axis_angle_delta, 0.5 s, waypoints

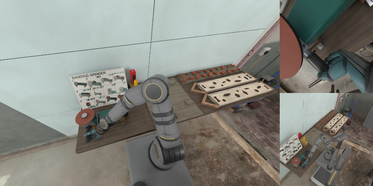R 261 397 68, -1 97 -25, 0 -25 -97, 27, tips 14 18 105, 19 57 105, 3 57 104. Base. Camera 14 139 675, 63 -17 -76, -27 -96 0

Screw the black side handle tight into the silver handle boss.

position: 0.0 0.0 0.1; rotation: 0.99 0.14 0.06 0.3; gripper: 4.0; thumb: -0.1 -0.5 -0.1; index: -0.1 0.8 0.0; middle: 0.0 0.8 0.0
base: 0.0 0.0 0.0
